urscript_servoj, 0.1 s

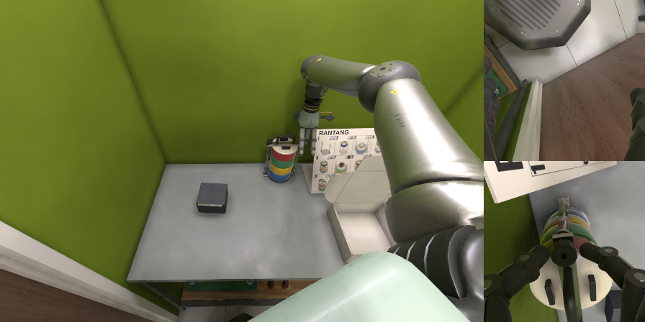R joints 101 41 -132 44 -71 30 -59, 619 -540 1054, -1 0 -100, -90 44 1, 28, tips 0 -24 145, 23 98 133, 0 22 146, -23 99 133. L joints -42 4 -8 127 0 -97 -45, 163 196 815, -22 0 -98, -56 82 12, 126, tips 0 76 145, 23 -74 147, 0 -74 147, -23 -74 147. Torso joints 871. Base. Head -24 46. Camera 127 -35 1599, 63 -28 -72, -41 -91 0
servoj([1.7672, 0.7175, -2.3044, 0.7612, -1.2445, 0.5301, -1.0372]) # right
rq_move(197) # right
set_thumb([0.000, -0.024, 0.145]) # right
set_index([0.023, 0.098, 0.133]) # right
set_middle([0.000, 0.022, 0.146]) # right
set_ring([-0.023, 0.099, 0.133]) # right
servoj([-0.7293, 0.0764, -0.1465, 2.2112, -0.0067, -1.6937, -0.7880]) # left
rq_move(0) # left
set_thumb([0.000, 0.076, 0.145]) # left
set_index([0.023, -0.074, 0.147]) # left
set_middle([0.000, -0.074, 0.147]) # left
set_ring([-0.023, -0.074, 0.147]) # left
set_torso([0.871])
set_base([0.000, 0.000, 0.0000])
set_head([-0.4216, 0.7996])

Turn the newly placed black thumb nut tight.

servoj([1.7927, 0.7149, -2.3586, 0.7910, -1.2111, 0.5579, -1.4296]) # right
set_index([0.023, 0.102, 0.129]) # right
set_middle([0.000, 0.023, 0.146]) # right
set_ring([-0.023, 0.102, 0.129]) # right
servoj([-0.7301, 0.0768, -0.1469, 2.2177, -0.0066, -1.6992, -0.7875]) # left
set_torso([0.868])
set_head([-0.4202, 0.7997])
